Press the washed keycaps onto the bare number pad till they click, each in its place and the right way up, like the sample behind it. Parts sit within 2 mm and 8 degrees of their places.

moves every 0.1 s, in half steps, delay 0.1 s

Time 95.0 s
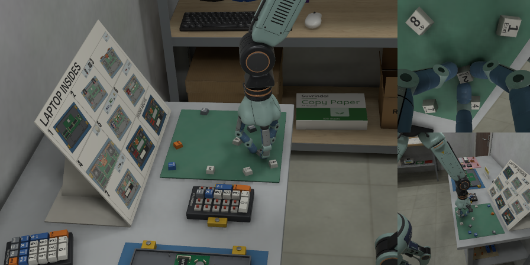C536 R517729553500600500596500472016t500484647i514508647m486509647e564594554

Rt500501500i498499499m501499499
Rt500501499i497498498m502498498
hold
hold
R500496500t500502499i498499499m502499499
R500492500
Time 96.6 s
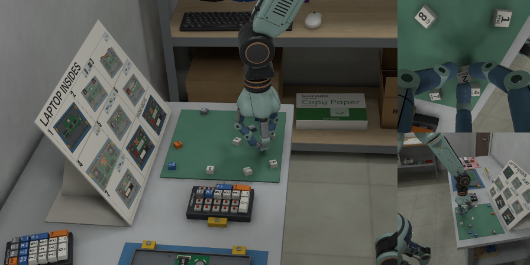C536 R516722550499600501592501460016t500484646i513508647m486508646e569590552

R481474442505580506500
R479482438505588506500
R477488438508592505500
R479492438508592505500
R477496436508594503500
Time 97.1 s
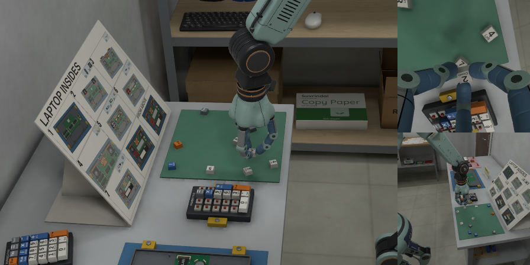C536 R511717534497600509535509407016t500484646i513508647m486508646e569590543

R477498436510594501500
R477500438510592499500
R477500436508594499500
R477504438508592499500
R477508440508590497500
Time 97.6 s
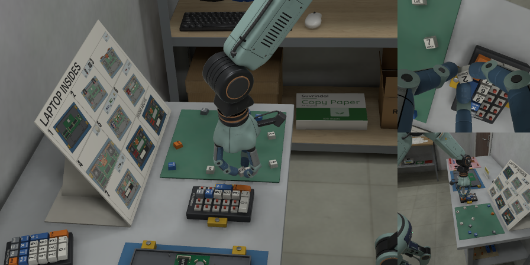C536 R505716517509598515451518414016t500484646i513508647m486508646e561600533

R479516442506576495500i499498499
R482524450502558496500
R489526469500534498500
R495522490500512500500
R500516498
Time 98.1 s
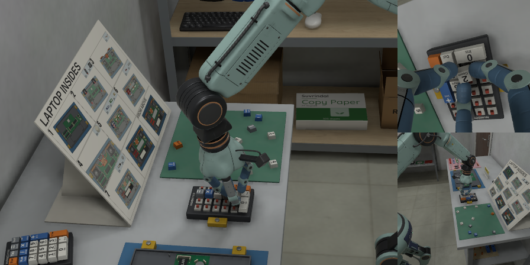C536 R501722506518598513420522445016t500484646i514507647m486508646e554610527

R500508500
hold
hold
hold
R500500502500504500500
R500500502500506500500
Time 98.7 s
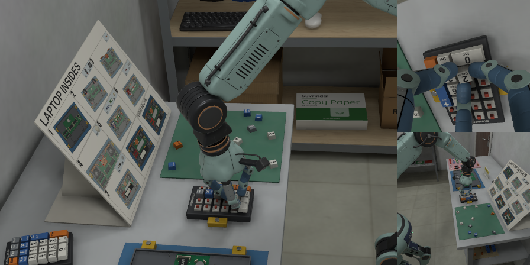C536 R501723506518598512419522445016t500484646i514507647m486508646e554611527

hold
hold
R500502500
hold
R500502500
